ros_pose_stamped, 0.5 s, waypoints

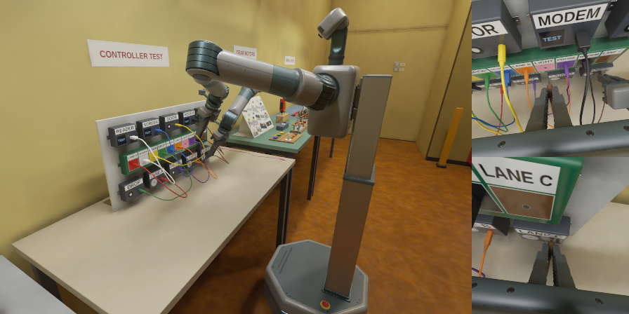R 674 67 77, 50 0 -87, 0 -100 0, 10. L 618 257 241, 50 0 -86, 0 -100 1, 10. Base. Camera -107 1194 564, 45 -82 -35, -88 -48 1
right_pose: {position: {x: 0.6737, y: 0.0668, z: 0.0765}, orientation: {x: 0.967, y: 0.002, z: 0.256, w: 0.001}}
right_gripper: {position: 0.0101}
left_pose: {position: {x: 0.6176, y: 0.2570, z: 0.2413}, orientation: {x: 0.966, y: 0.003, z: 0.260, w: 0.002}}
left_gripper: {position: 0.0101}
base: {forward: 0.0000, left: 0.0000, turn_left: 0.000}

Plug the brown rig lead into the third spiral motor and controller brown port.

right_pose: {position: {x: 0.6941, y: 0.0667, z: 0.0767}, orientation: {x: 0.965, y: 0.002, z: 0.261, w: 0.000}}
right_gripper: {position: 0.0000}
left_pose: {position: {x: 0.6186, y: 0.2569, z: 0.2406}, orientation: {x: 0.966, y: 0.003, z: 0.259, w: 0.002}}
left_gripper: {position: 0.0000}
base: {forward: -0.0003, left: 0.0000, turn_left: 0.000}
